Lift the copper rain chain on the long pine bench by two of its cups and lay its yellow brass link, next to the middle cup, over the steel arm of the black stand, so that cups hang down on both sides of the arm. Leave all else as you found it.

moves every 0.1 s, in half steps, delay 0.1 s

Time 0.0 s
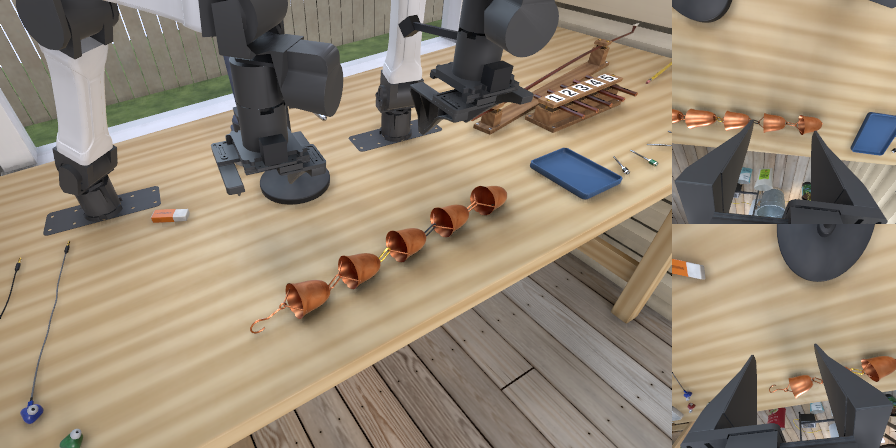C541 R468586375498600501593502537075 L535576393499600502593500537075

hold
R505502494500492497500 L500502497497508500500
R512504487499478492500 L501508491494518501500
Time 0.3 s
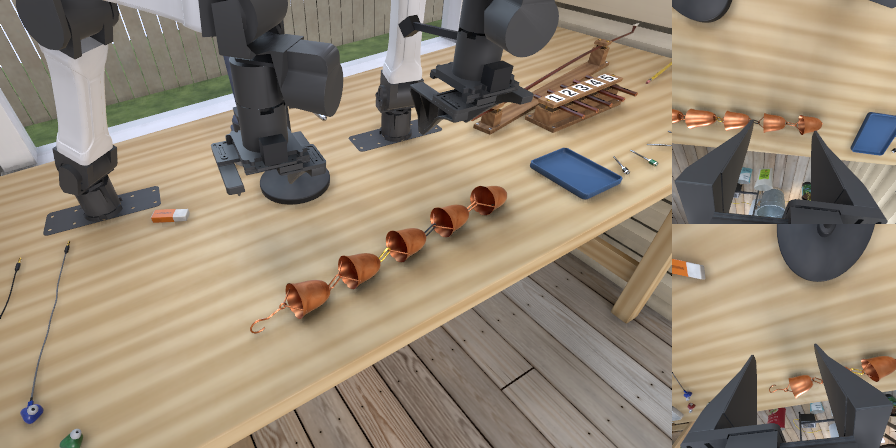C541 R468586375498600501592501539075 L535576392499600501593501536075

R525506479498458486500 L505514486490532503500
R538508468497440480500 L505520479488546503500
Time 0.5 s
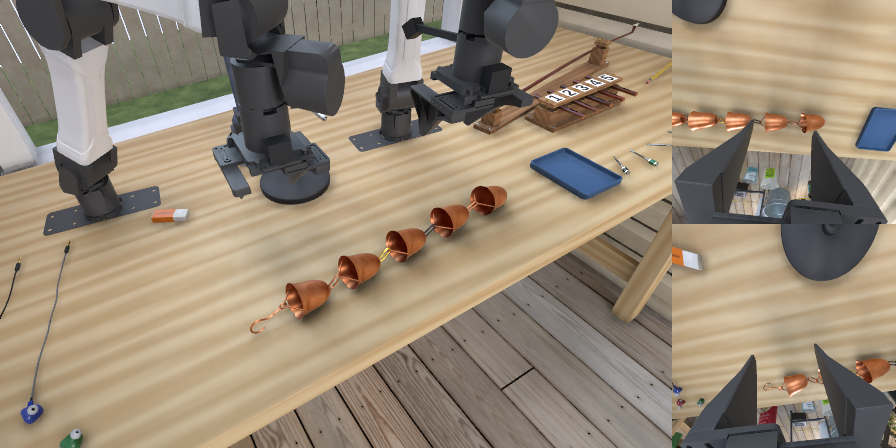C541 R470587373502600500586498551075 L536577391498600498596502526075

R545510461496430478500 L506524475485556504500
R548512461495426476500 L504524471482560504500
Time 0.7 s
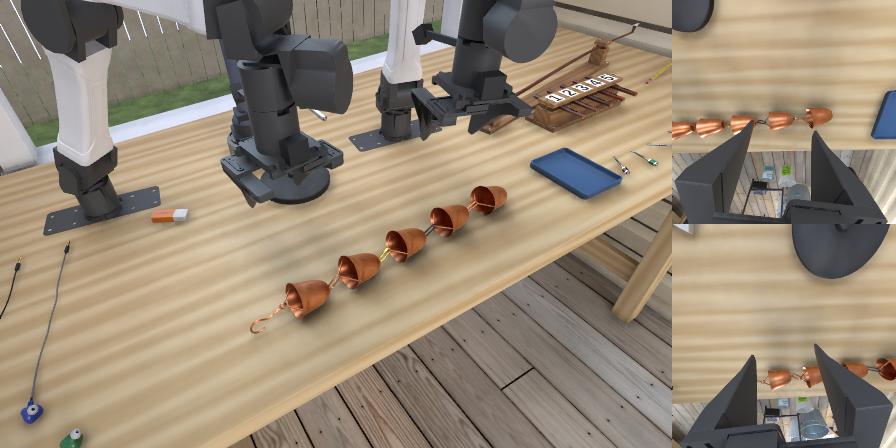C541 R474588370510599500572493569075 L536580389496600494600504508075

R550512462495424476500 L506524472481560506500
R551512463495424476500 L504524474481560506500
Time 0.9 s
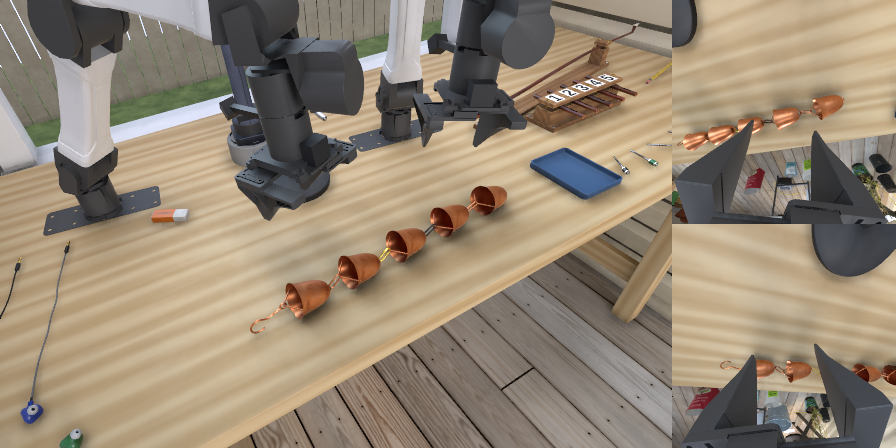C541 R477589367516599501557490582075 L537582386494599490600505493075

R551512463496426478500 L504526474482562504500
R551510463496426478500 L504526474482562504500
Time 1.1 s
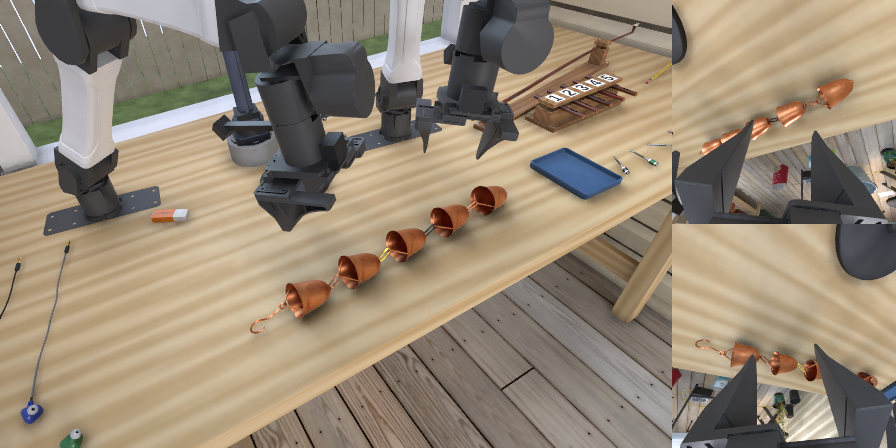C541 R484590362524597506527488596075 L537585383488598485594506467075

R553510464494426478500 L504526474482562504500
R555512468494424478500 L503528475482562504500
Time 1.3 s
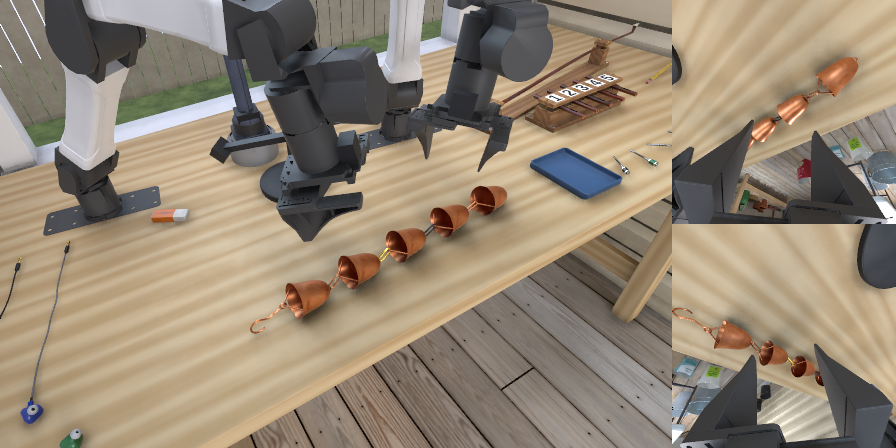C541 R487590360528595510507488599075 L538587381485597483587505452075

R556514471495426479500 L504528478484560505500
R553514474496430482500 L504530478484558505500
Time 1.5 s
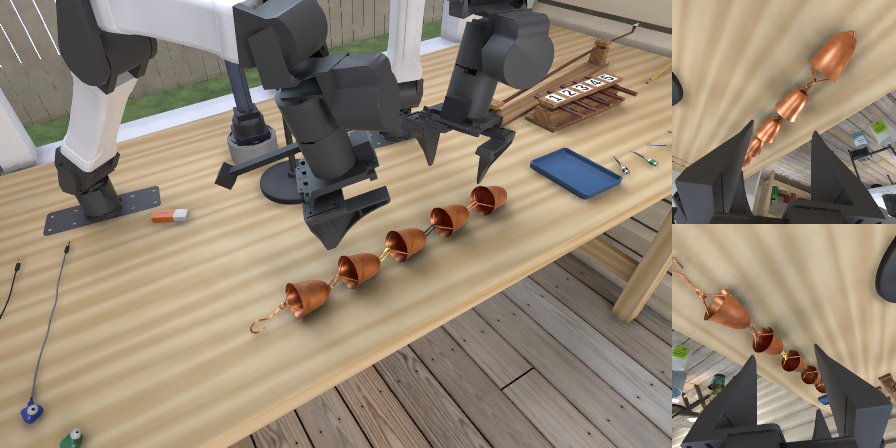C541 R493591357532593515480491598075 L538589379480596481575503434075

R543512482496442485500 L503526482486548505500
R531510488497458490500 L500520490490536503500
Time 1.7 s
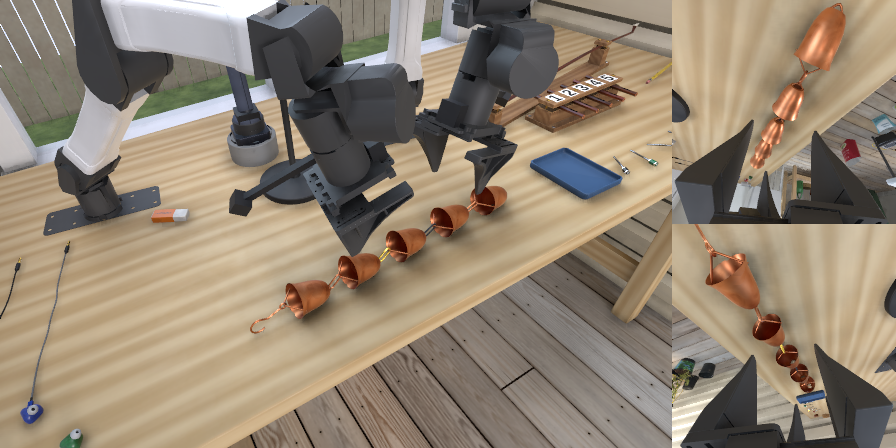C541 R498592354534592521458495591075 L538592376474594480561500421075

R516508495498476496500 L501512496495520504500
hold
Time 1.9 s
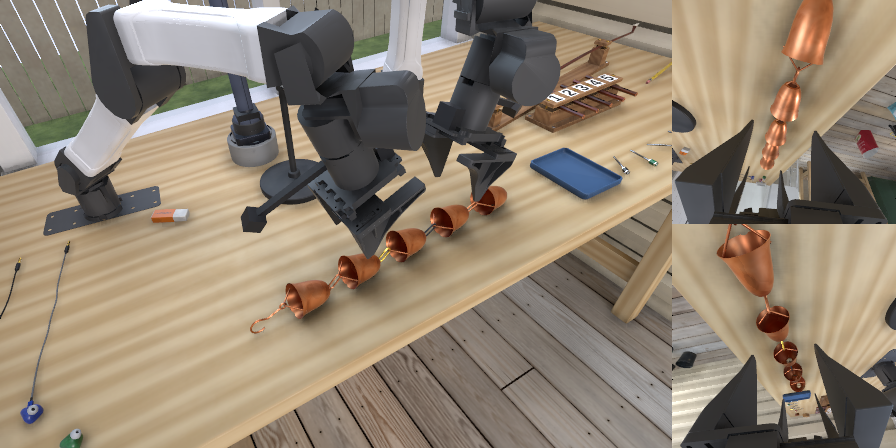C541 R501593354534591524447497585075 L538593376471594480552498415075

L500506500500502500500
hold
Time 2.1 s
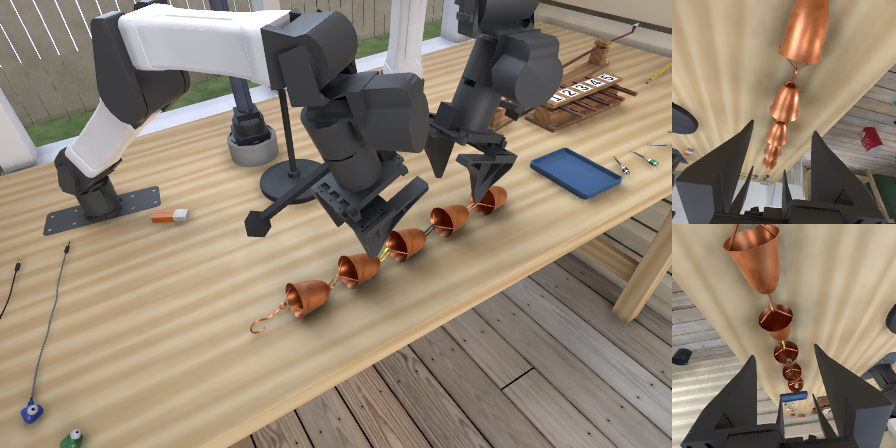C541 R501593353534591524445498583075 L538593376470593480551498414075

L502504501
R500516497500500500500 L500518500
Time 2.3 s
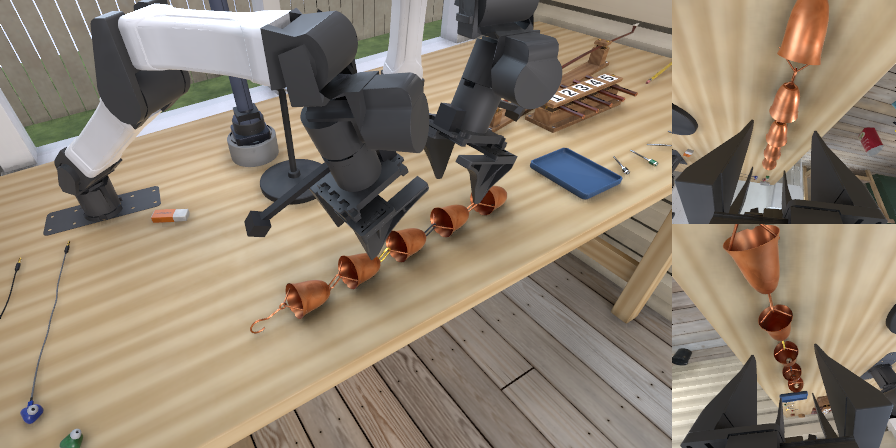C541 R501593353534591524445498584075 L538594376470593480551498414075

R502538494500498497500 L497542500500500503500
R501560496 L499566502500498503500
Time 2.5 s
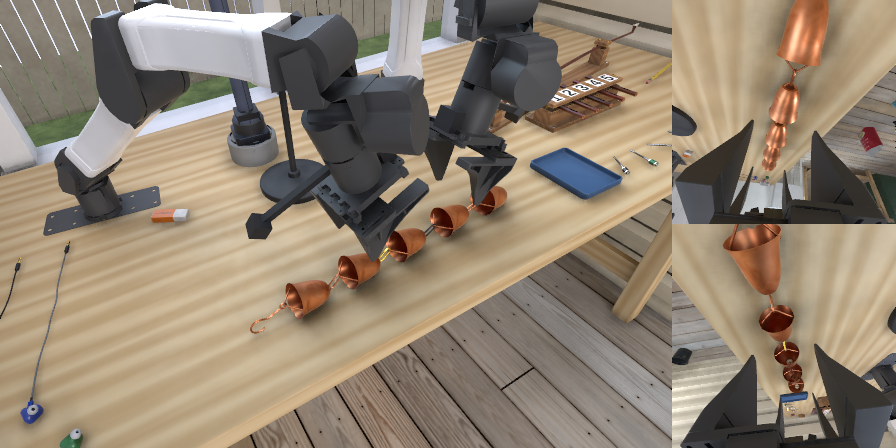C541 R501597353534591524445498583075 L539597375470593480551498414075

R502568497 L494578498
R502558497498500496500 L494570498
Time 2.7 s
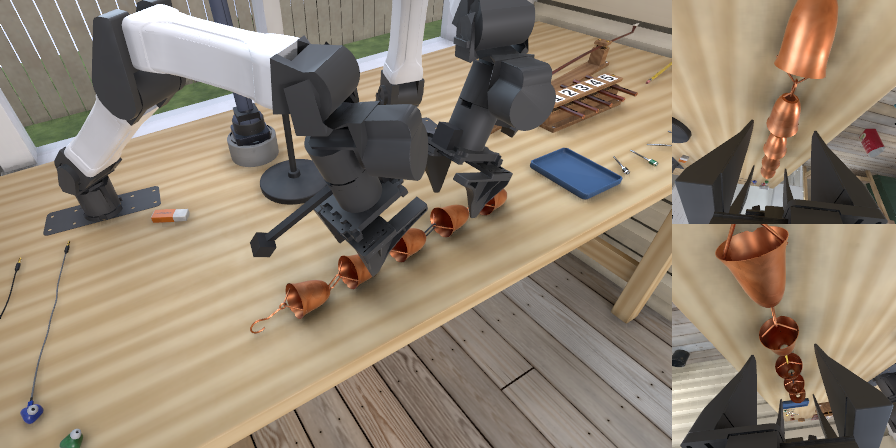C541 R501604353533591525444498583075 L538604375470593480551498414075

R504540495 L497552498
R502520497 L497530500
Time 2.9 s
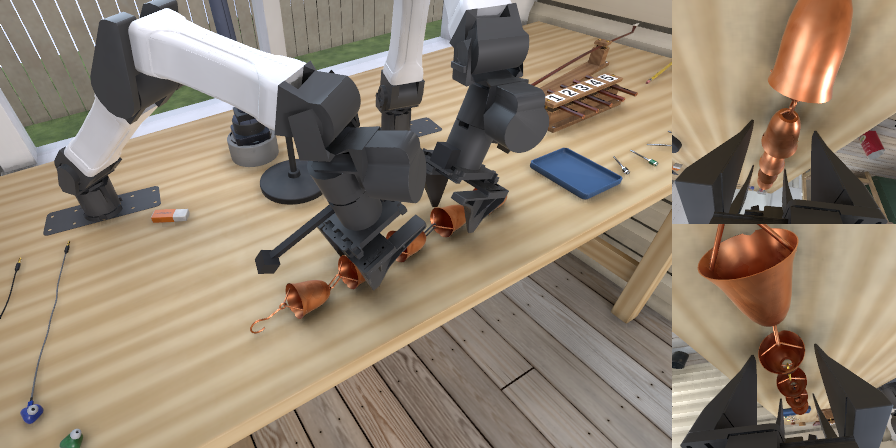C541 R502609353534591524444499583075 L538610375470593479551498414075

R502504497
hold
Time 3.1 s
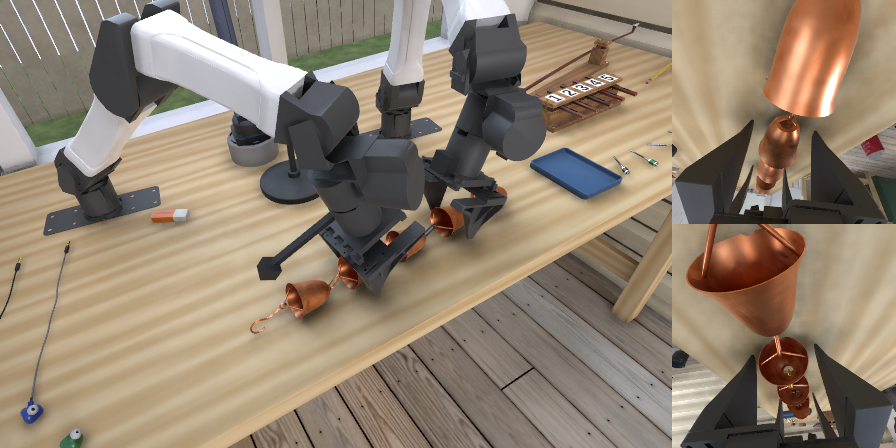C541 R502610353535591524444499583075 L538611375470593479552497414075

R500498497498500499461 L496504502502500501461
R500498497
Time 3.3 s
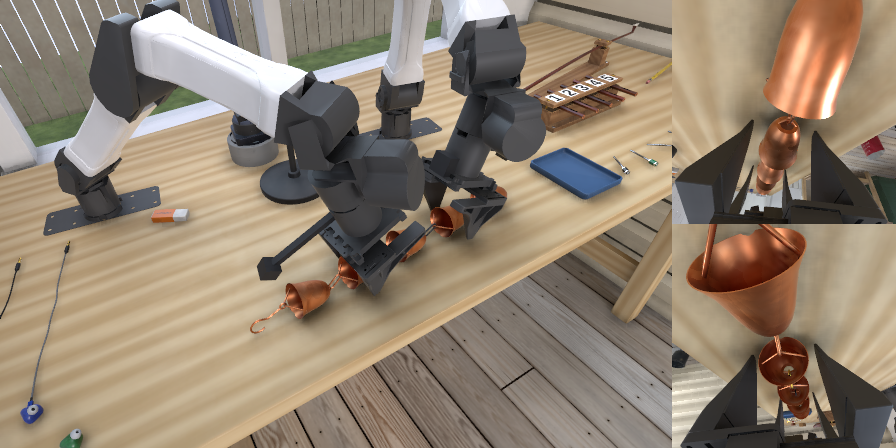C541 R502610353535591524444499583073 L538611375470593479552497414075

hold
hold
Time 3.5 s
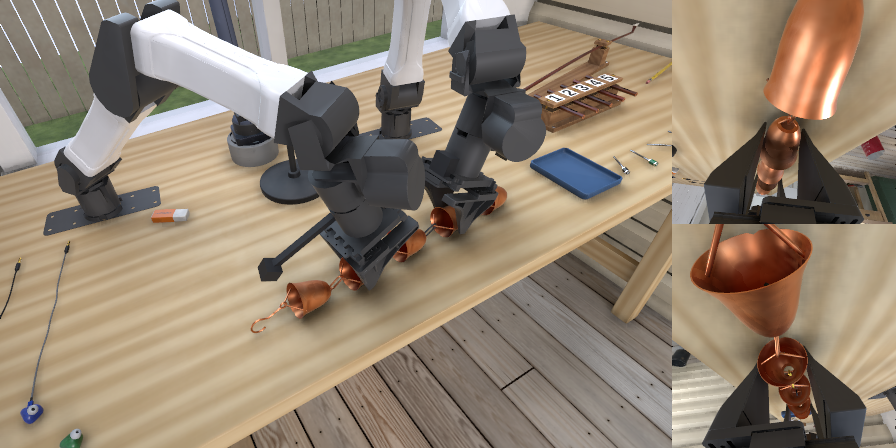C541 R502610352535591523444500583047 L538611375470593479552498414041

hold
hold
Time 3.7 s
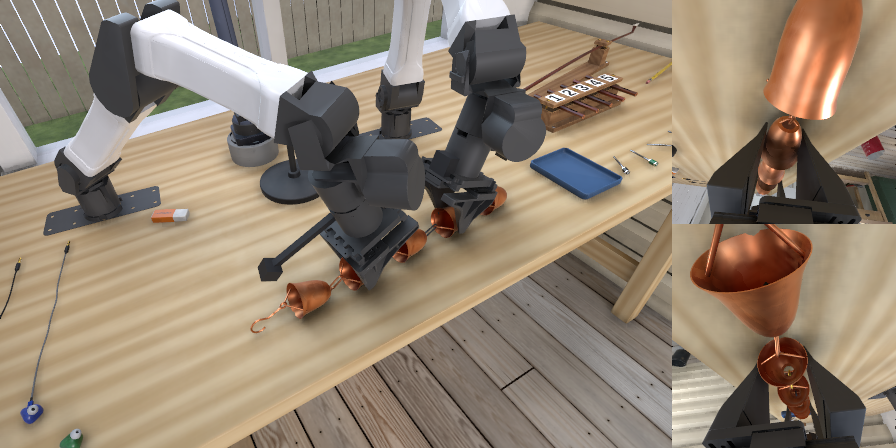C541 R502610352535591523444500583046 L538611375470593479552498414041

R496482502 L496490502
R496462502 L496472502502500501492
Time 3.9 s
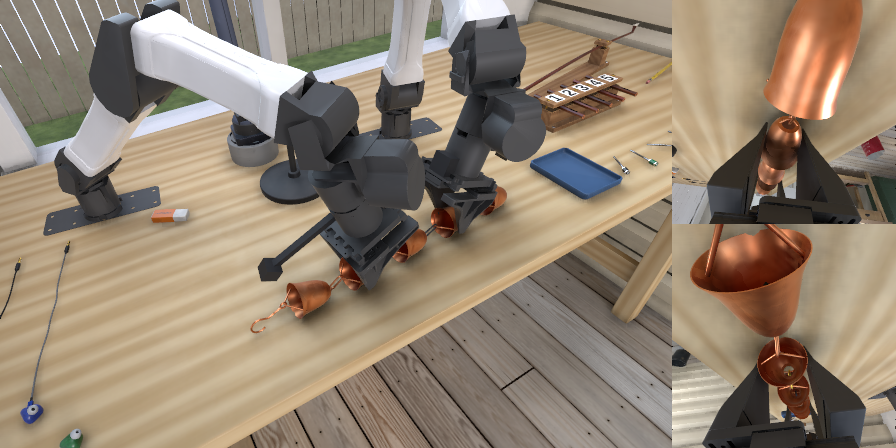C541 R502610352535591524444500583046 L538611375470593479552498414041

R494428501502500497500 L493440503498500503500
R495398504504500491500 L492412501493502507500
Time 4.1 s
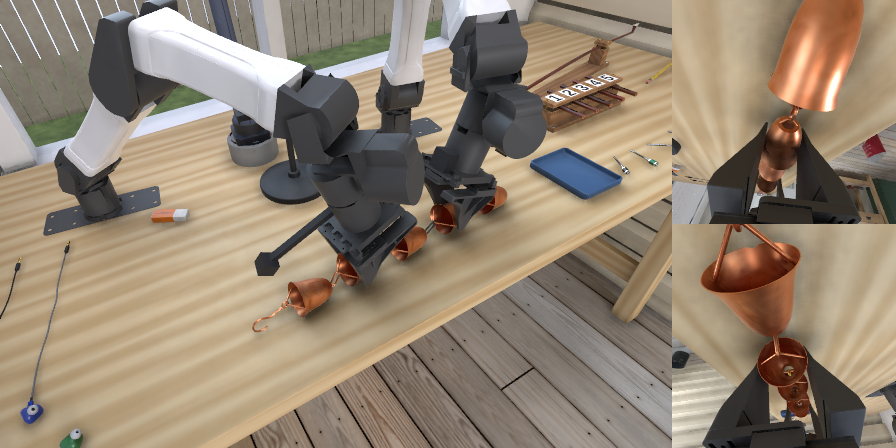C541 R501607353534591524444499583046 L538608376469593481552499414041

R491376513509502484500 L484396505489502509500
R483372520510502480500 L480396510486502512500
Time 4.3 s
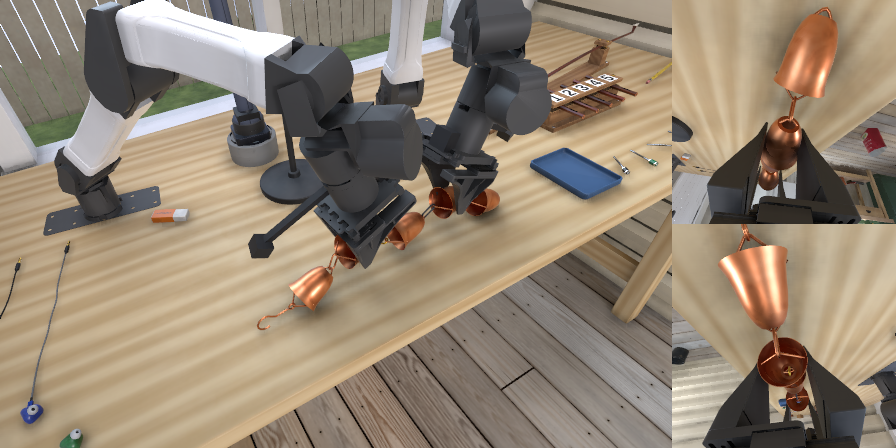C541 R500595354538588527445499583046 L536597376466591477551498414041

R477372528511502478500 L476400522485502514500
R475376538512504477500 L474402528484502515500
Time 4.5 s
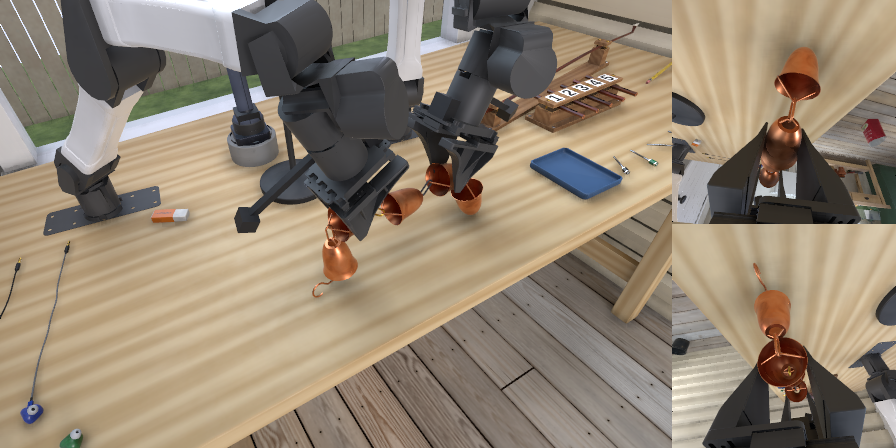C541 R499583356545584530445500583046 L534588378462588474551496414041

R469384549514504478500 L467408538482504514500
R462392559515504479500 L463412545482504514500
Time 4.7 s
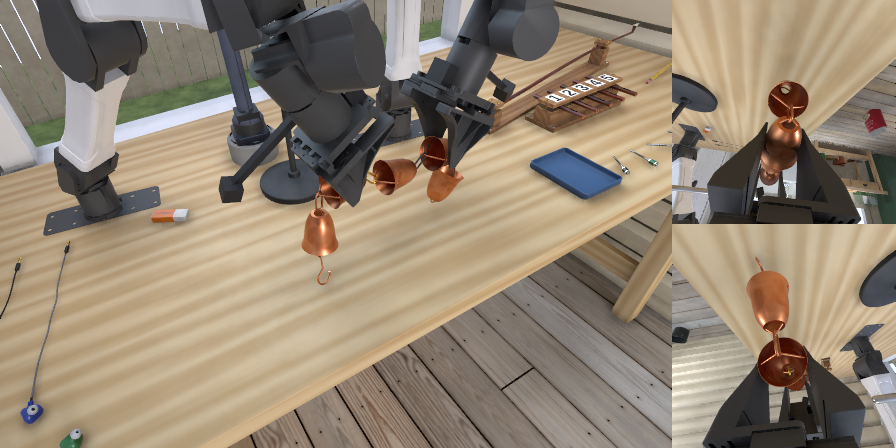C541 R496572361551579533446500584046 L531579382457585470550495414041

R456404567511504481500 L456420554485504511500
R449418577508504486500 L453428562487502508500
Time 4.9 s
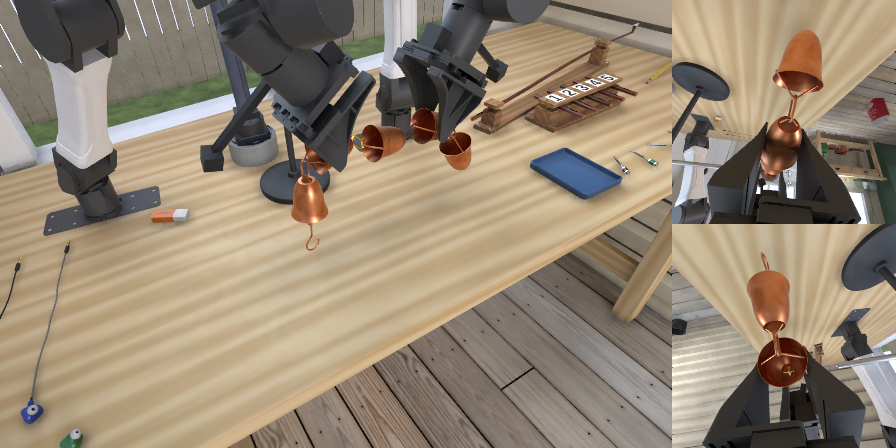C541 R492563367556575536447499585046 L526571387453581466549492413041

R446436584504502491500 L448442571491502506500
R443456582504502495500 L444458578
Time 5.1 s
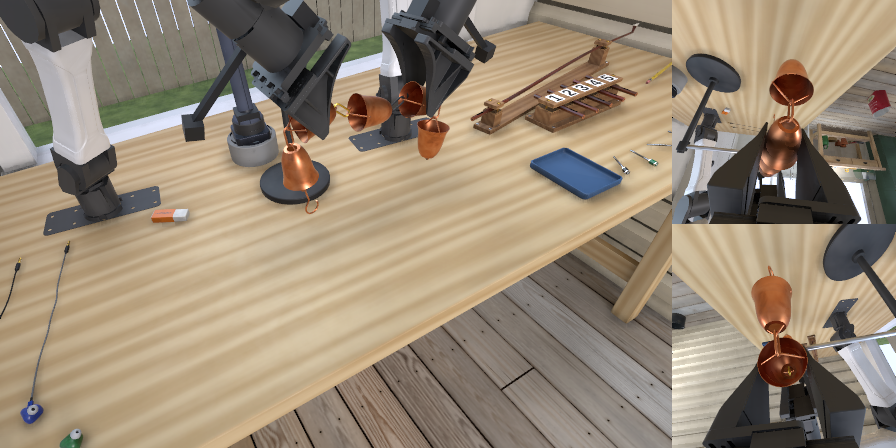C541 R487556376558573537448499585046 L522565393451579463549490413041

R447476573 L444480573
R454488560 L453494562500500500500
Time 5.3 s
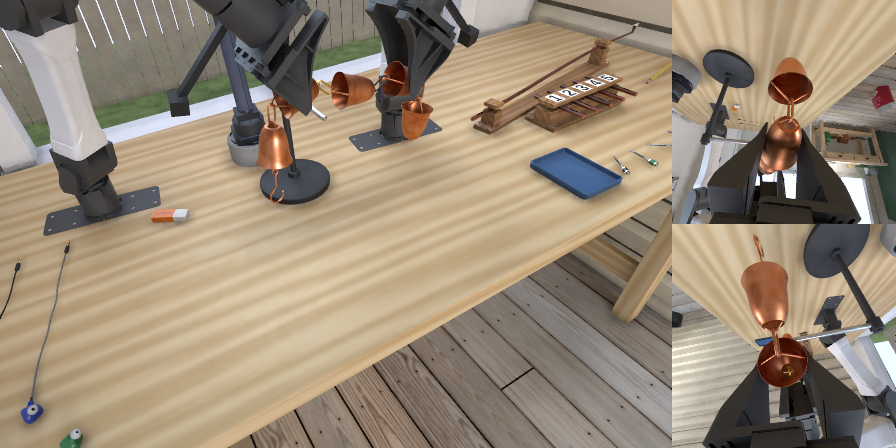C541 R482555382558572537448498585046 L518563399451579463548490413041

R467494543 L467502543
R477496525 L478502526
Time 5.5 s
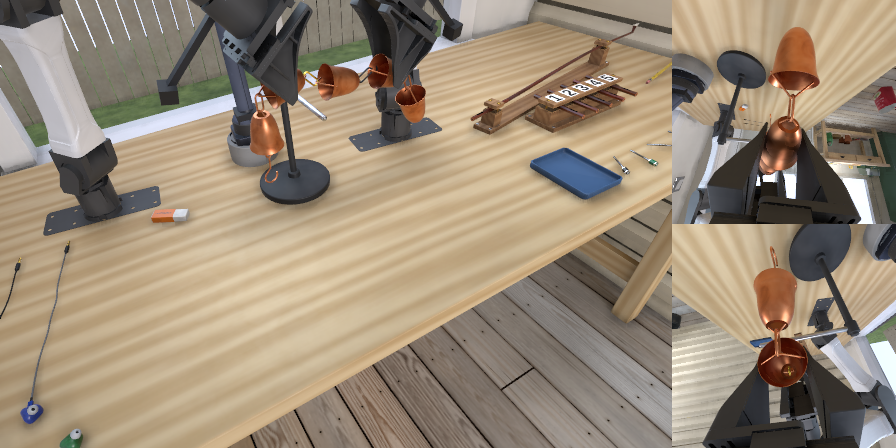C541 R478554388558572537448498586046 L513563406451579464548491413041

R489496512 L489500512
L495498504
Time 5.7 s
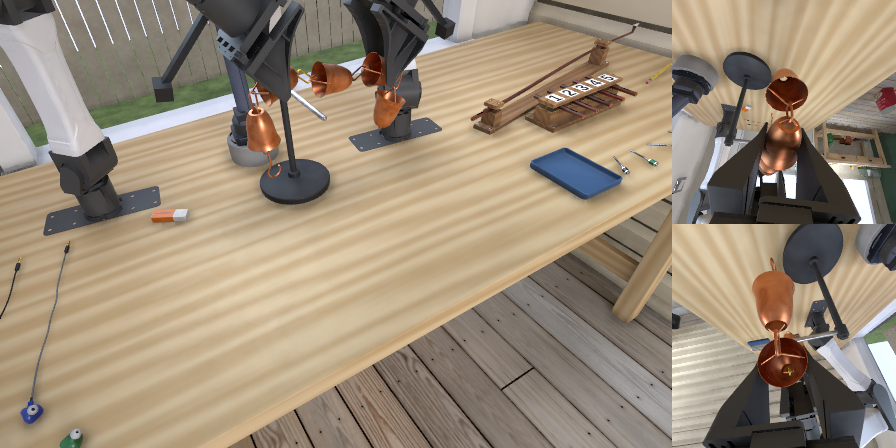C541 R476555390558572537448498586046 L511563407450579464548491413041

hold
R500492500
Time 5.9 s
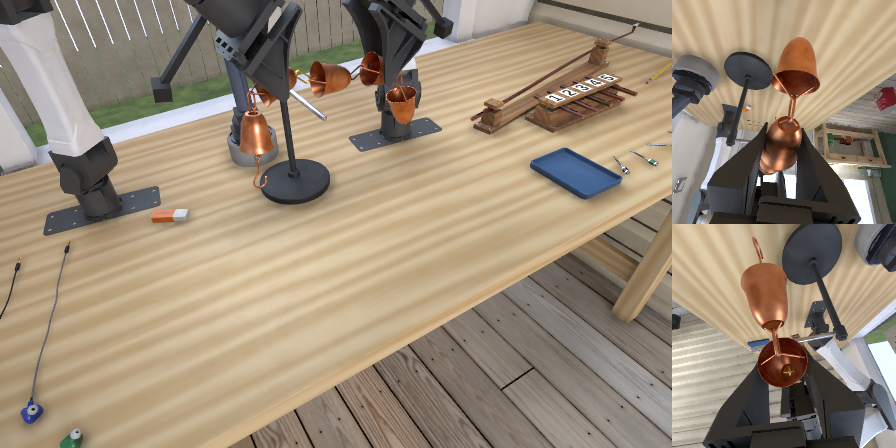C541 R476555390558572537448498586046 L511563407451579464549491413041

hold
hold
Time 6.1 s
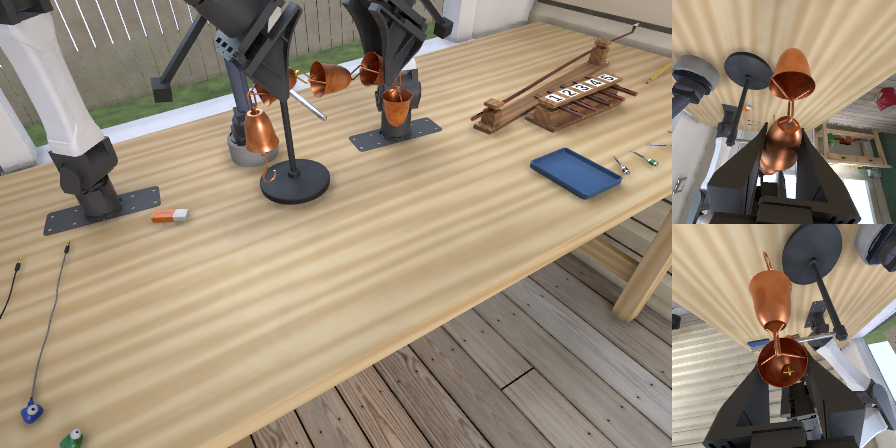C541 R476555389558572537448498586046 L511563407451579464549491413041

hold
hold
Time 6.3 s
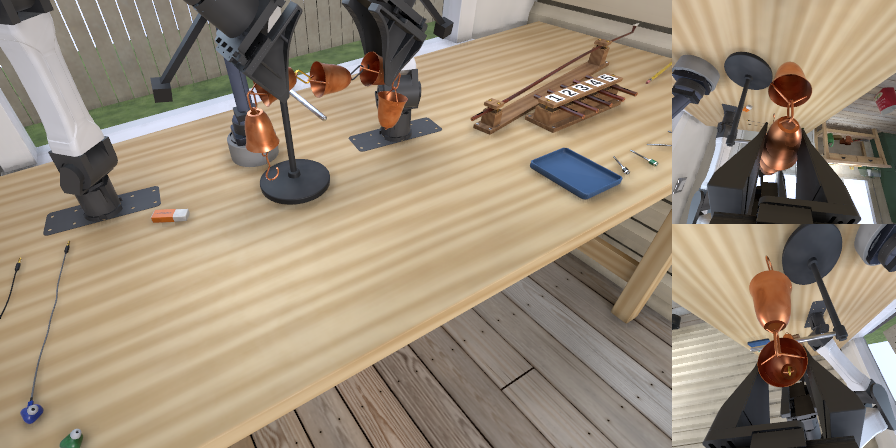C541 R476555389558572537448498586046 L511563407451579464549491413041

R502494501 L498502499
R502502501501500491500 L500512497496500502500
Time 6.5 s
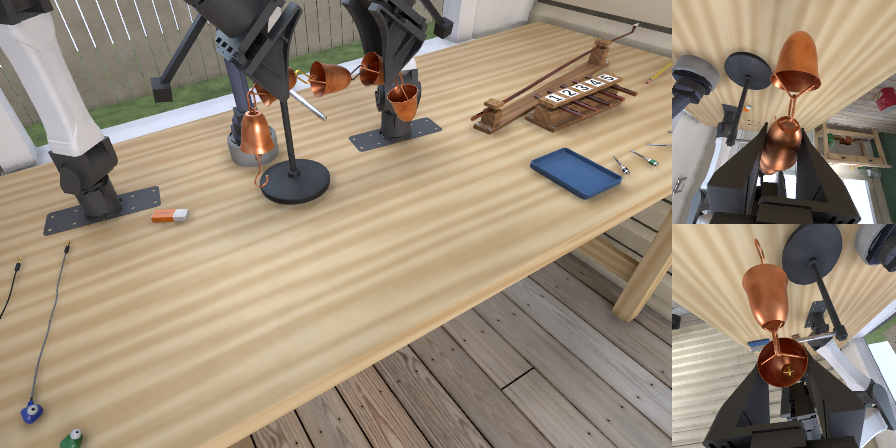C541 R476555390558572537448498586046 L511563407451579464548491413041

R500514500504500488500 L498528496494500505500
R500530503509498481500 L493546493493502510500
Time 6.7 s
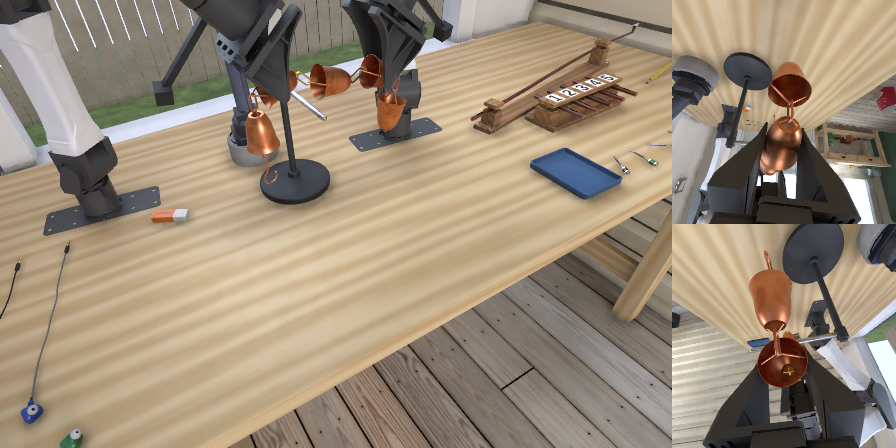C541 R476557390560570538448498586046 L511566407449578463549490413041

R504540498512500474500 L493560490492502514500
R504540498515500469500 L491566489490500520500
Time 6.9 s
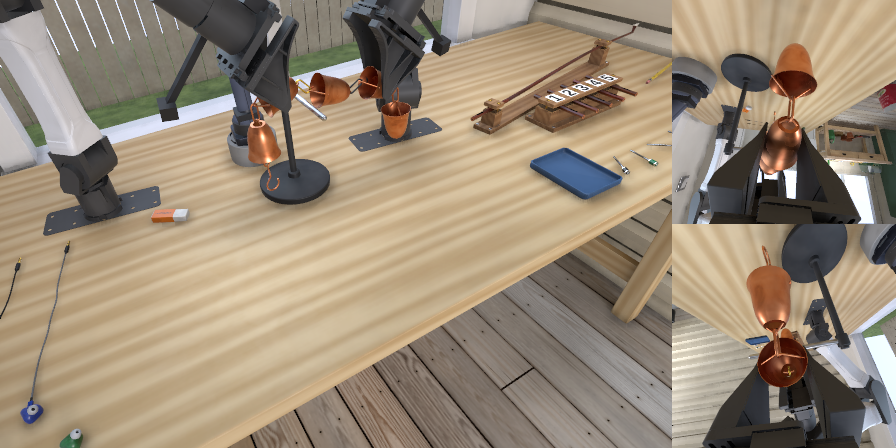C541 R476560390564566540448499585046 L510570407447576462549490413041

R506532502519498464500 L487564488488500523500
R506520505519498460500 L481556486486502527500
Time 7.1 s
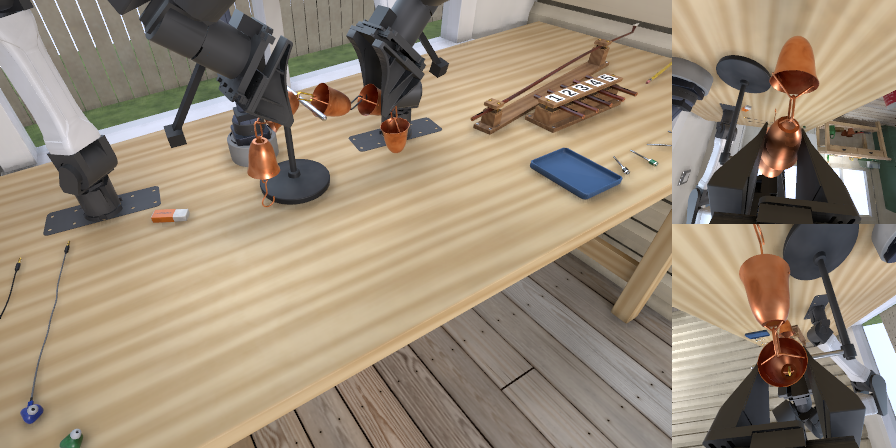C541 R477565389572554544448499585046 L509579405441569459550492414041

R505510506521498458500 L476548482484504528500
R504504508522498459500 L471542482484502528500
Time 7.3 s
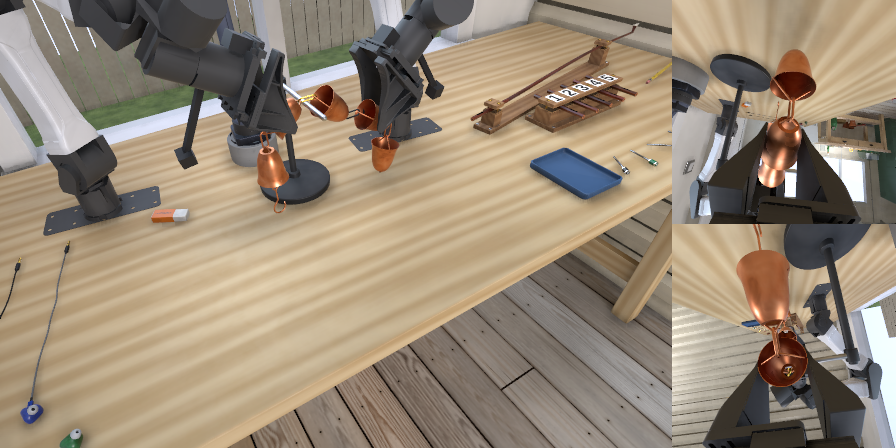C541 R478566390578540547448501585046 L507584404434561457550492414041

R505504506524498460500 L465540480484502528500
R504504508523498462500 L461534479486502527500
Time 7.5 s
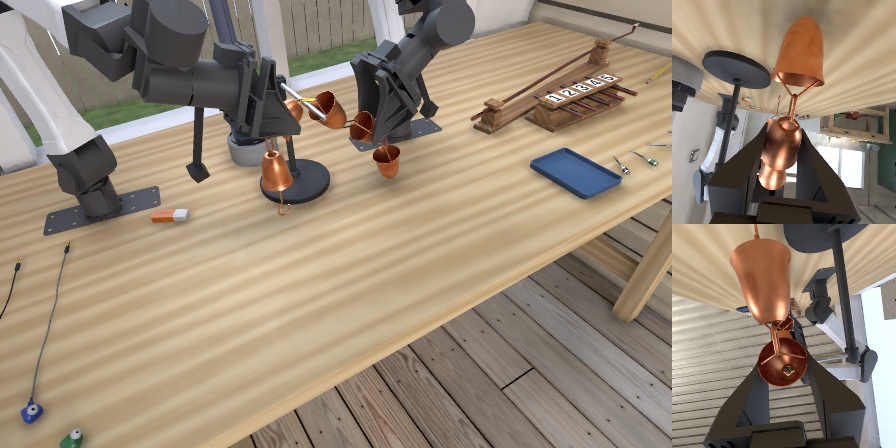C541 R479567390583525550448502585046 L504588402428553454550493414041

R501504508520498462500 L462530480487502525500
R500502507514498471500 L468522486490504520500
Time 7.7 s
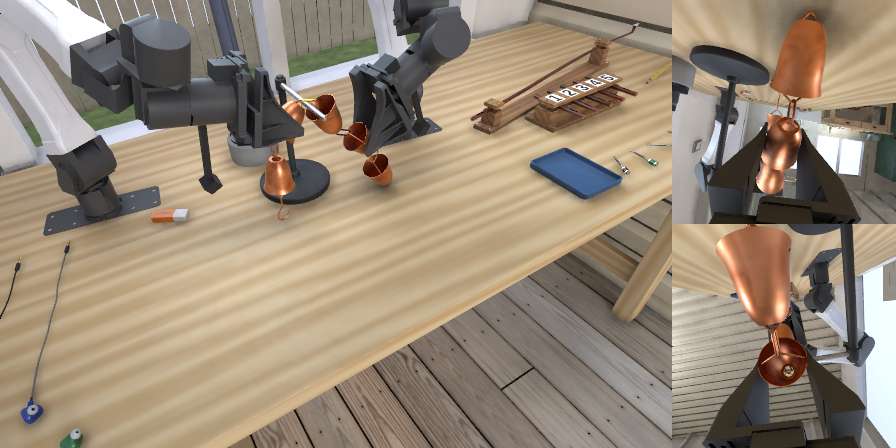C541 R479568391585511552448503585046 L500591400424544452550493414041

R499500504509498481500 L476514492492502514500
R500498503504498491500 L486506495
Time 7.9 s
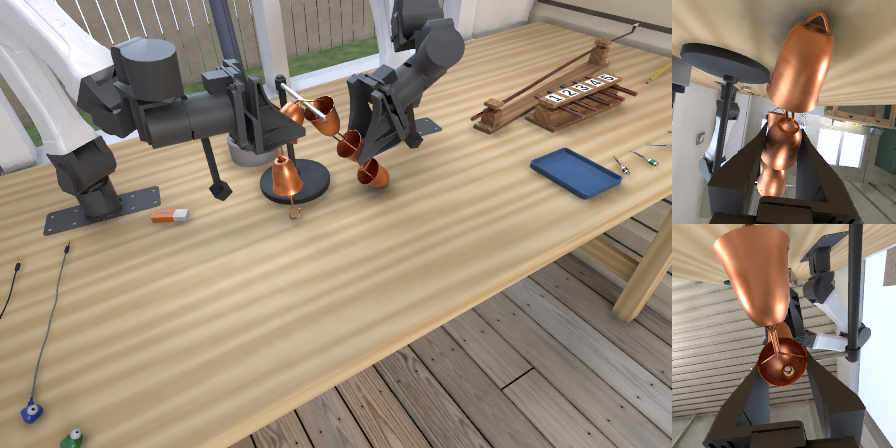C541 R479568391585503552448503585046 L498592398422539451550493414041

hold
hold
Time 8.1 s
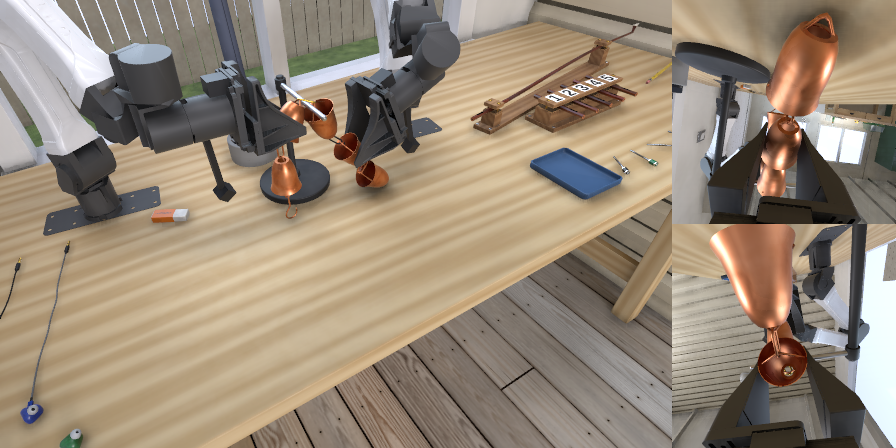C541 R479568392585502552448503585046 L497593398422538451551493414041

L496500502
hold
